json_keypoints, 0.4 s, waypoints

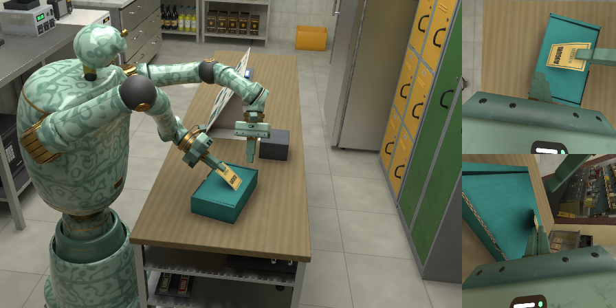R 534 0 114, 86 -10 -50, 49 -6 87, 0. L 614 64 128, 8 -51 -86, -99 4 -11, 0. Base. Camera 828 -1086 858, -20 83 -52, 97 26 4
{"right": {"points": [430.7, 13.1, 173.5, 529.1, 1.1, 105.1, 539.1, -0.2, 122.7]}, "left": {"points": [605.2, 124.5, 231.3, 604.4, 63.9, 127.2, 624.3, 63.2, 129.4]}, "base": [0.0, 0.0, 0.000]}

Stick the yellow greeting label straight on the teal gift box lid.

{"right": {"points": [422.8, 14.3, 150.5, 521.2, 2.3, 82.1, 531.1, 1.0, 99.5]}, "left": {"points": [596.8, 65.1, 206.0, 582.9, 5.5, 102.3, 602.8, 3.6, 102.7]}, "base": [0.0, 0.1, 0.000]}
